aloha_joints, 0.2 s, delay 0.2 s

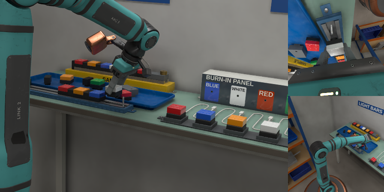R joints 11 -1 113 29 74 -107, 616 -3 70, 2 46 -89, -100 5 0, 45. Camera -712 -676 453, 89 37 -26, 40 -92 5
[0.191, -0.022, 1.979, 0.498, 1.290, -1.873, 0.41]

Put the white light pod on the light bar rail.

[0.191, -0.004, 2.022, 0.508, 1.236, -1.904, 0.32]
